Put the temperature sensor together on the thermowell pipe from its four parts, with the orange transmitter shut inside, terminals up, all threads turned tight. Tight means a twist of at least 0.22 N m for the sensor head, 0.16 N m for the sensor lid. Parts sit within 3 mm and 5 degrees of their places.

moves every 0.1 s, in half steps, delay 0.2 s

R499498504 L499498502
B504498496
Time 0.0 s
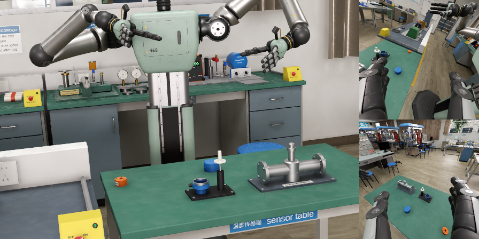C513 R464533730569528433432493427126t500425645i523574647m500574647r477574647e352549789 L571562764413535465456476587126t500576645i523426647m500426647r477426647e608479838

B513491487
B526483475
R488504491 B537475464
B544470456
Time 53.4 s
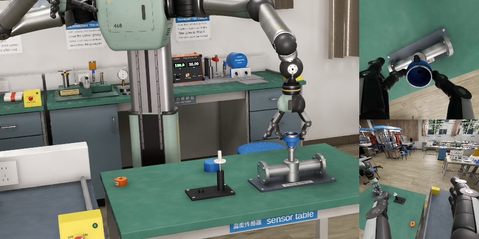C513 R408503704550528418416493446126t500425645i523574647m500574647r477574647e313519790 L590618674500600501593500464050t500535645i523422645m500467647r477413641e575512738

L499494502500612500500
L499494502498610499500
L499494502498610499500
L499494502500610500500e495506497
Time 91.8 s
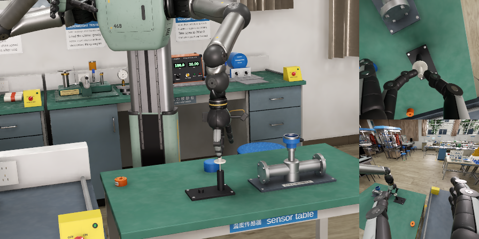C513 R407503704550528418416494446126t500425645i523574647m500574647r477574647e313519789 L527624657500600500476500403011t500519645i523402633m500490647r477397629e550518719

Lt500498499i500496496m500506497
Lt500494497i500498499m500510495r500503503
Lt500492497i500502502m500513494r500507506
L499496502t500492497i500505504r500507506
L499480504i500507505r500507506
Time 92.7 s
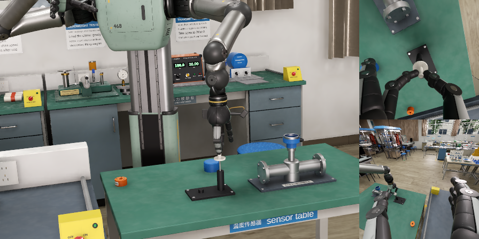C513 R407503704550528418416494446126t500425645i523574647m500574647r477574647e313519789 L527620658500600500476500403007t500517644i523409638m500492646r477407637e552516719

Re501504498 L515412506500502500500i500503502r500506503e513440506
L544422514500506500500i500505502r500506503e524440519
L573430522502510501500i500504502r500505503e538450529
L596442530502514501500r500505503e542456536
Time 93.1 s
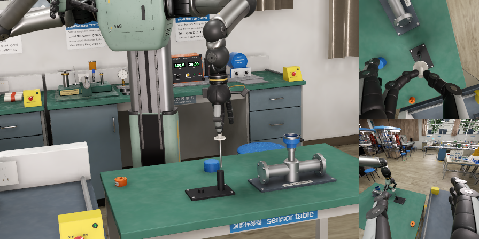C513 R407503704550528418416493446126t500425645i523574647m500574647r477574647e313519789 L529602658500600499475499403007t500517644i523414641m500492646r477413641e556505721

L608446531500516500500i500504502e546462544
L611452534500516500500
L611458534500518500500
L611464532501518498500
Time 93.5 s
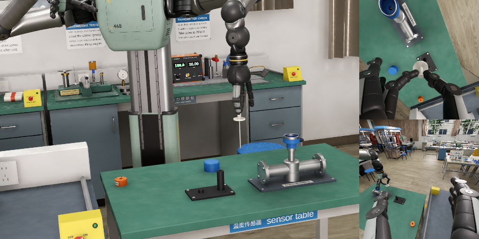C513 R407503704550528418416493446126t500425645i523574647m500574647r477574647e313519789 L548589663500600500466499406007t500517644i523418643m500492646r477419644e567494731

L613470533501516498500
L610480532500514500500
L604492530500510500500
L576508525501506498500
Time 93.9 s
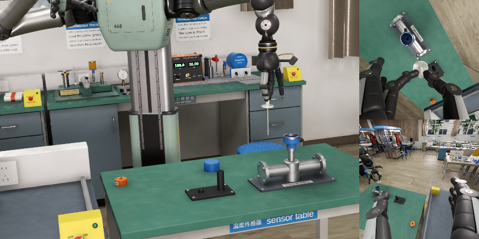C513 R408503704550528418416493446126t500425645i523574647m500574647r477574647e313519789 L572581670500600500454499411007t500517644i523421645m500492646r477420645e577494741

L545520516
L519516507
L503504503
hold
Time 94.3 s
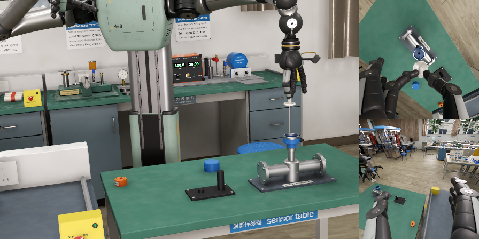C513 R408503704550528418416493446126t500425645i523574647m500574647r477574647e313519789 L590584675499600500449500414007t500517644i523421645m500492646r477420645e580496745

hold
hold
hold
hold
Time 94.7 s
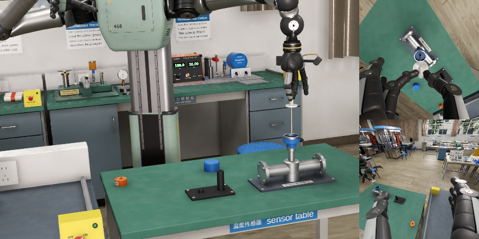C513 R407503704550528418416494446126t500425645i523574647m500574647r477574647e313519789 L590584675500600500449500414007t500517644i523421645m500492646r477420645e580496745

hold
hold
hold
hold
hold
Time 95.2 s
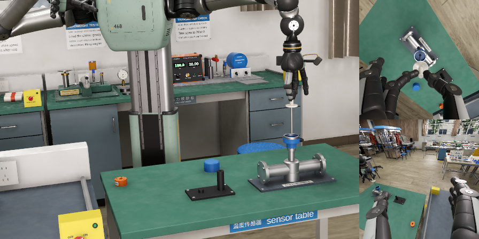C513 R408503704550528418416493446126t500425645i523574647m500574647r477574647e313519789 L590584675500600500450500414007t500517644i523421645m500492646r477420645e580496745

L497496503
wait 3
L497514505
L497532505
L498534506
L499524502
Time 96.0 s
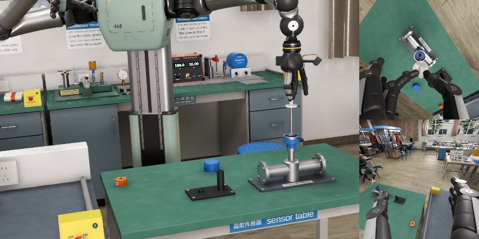C513 R408503704550528418416493446126t500425645i523574647m500574647r477574647e313519789 L590585675500600500450500414007t500517644i523421645m500492646r477420645e580496745

hold
L497500503
hold
hold
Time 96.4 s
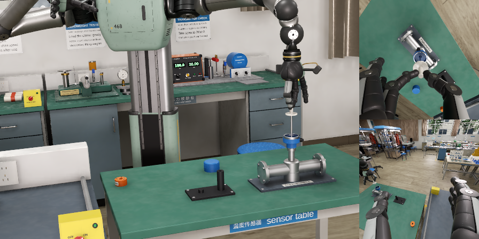C513 R408503704550529418416493446126t500425645i523574647m500574647r477574647e313519789 L590591675500600500450500414007t500517644i523421645m500492646r477420645e580498745

L499520504t500492497i500501500m500510496r500500499
L498546501
L498558499
L498562501r500501501
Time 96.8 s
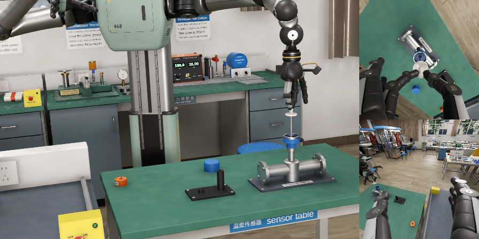C513 R408503704550528418416493446126t500425645i523574647m500574647r477574647e313519789 L590594675500600500450500414007t500517644i523422645m500492646r477421645e579500744

L497560503
L497554503
L499542504
L499528504
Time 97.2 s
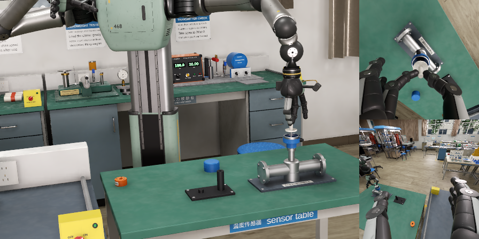C513 R408503704550529418416493446126t500425645i523574647m500574647r477574647e313519789 L590607675500600500450500414007t500517644i523422645m500492646r477421645e578504741

L499514504
L498502501
hold
hold
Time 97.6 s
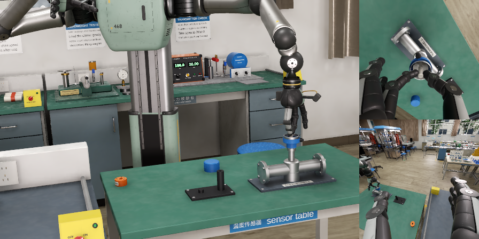C513 R408503704550528418416493446126t500425645i523574647m500574647r477574647e313519789 L590614675500600500450500414007t500517644i523422645m500492646r477422646e576507740

L497498503500498500500t500494498m500508497
L497498503500494500500t500498499m500503499
L499498504500494500500t500501500m500499500
L497496503
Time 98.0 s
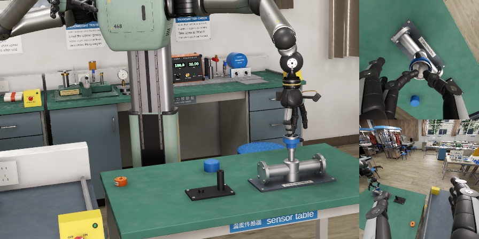C513 R408503704550528418416493446126t500425645i523574647m500574647r477574647e313519789 L590614675500600500451500413007t500517644i523422645m500492646r477422646e576507740

L493480504500502500500t500501500m500499500
L480464505498506499500t500501500
L446468508495512497500t500503500m500497500
L413486514489520495500t500507500i500492496m500492499r500492496
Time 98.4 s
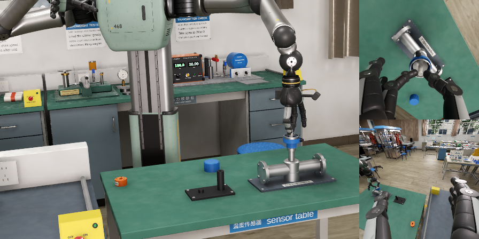C513 R408503704550529418416493446126t500425645i523574647m500574647r477574647e313519789 L589611675500600500451500413011t500518644i523422645m500490647r477422646e577506740

L388500515482528491500t500511501i500486492m500486500r500486492
L376512516476534487500t500513501i500486492m500485500r500486492
L372516515475540485500t500514500i500487491m500485500r500488492
L369520516475542485500t500514500i500490493m500487500r500490492e493500486
